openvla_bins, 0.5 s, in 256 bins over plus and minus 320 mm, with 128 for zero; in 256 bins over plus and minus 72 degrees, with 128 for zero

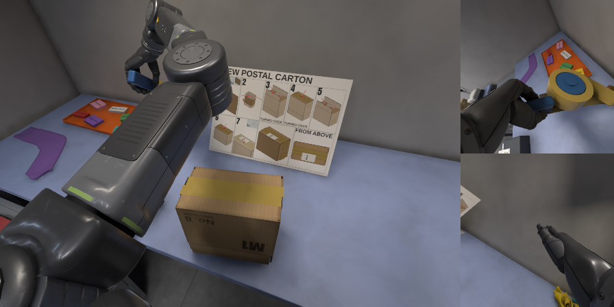R 557 39 287, 22 23 95, 25 -95 17, 28, tips 55 104 75, 27 143 97, 4 151 105, -18 145 98, -41 125 83. L -255 -207 700, 3 74 67, 98 11 -16, 13, tips 21 -33 124, 19 -64 127, 4 -59 125, -12 -51 120, -28 -57 109. Base. Head 35 40. Camera 1359, -4 -73 -68

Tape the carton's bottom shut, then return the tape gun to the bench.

128 128 128 128 128 128 75 128 128 128 128 128 128 128 128 128 128 128 128 128 128 128 129 143 142 128 128 128 0 128 128 128 128 128 128 128 128 128 128 128 128 128 128 128 128 128 128 128 128
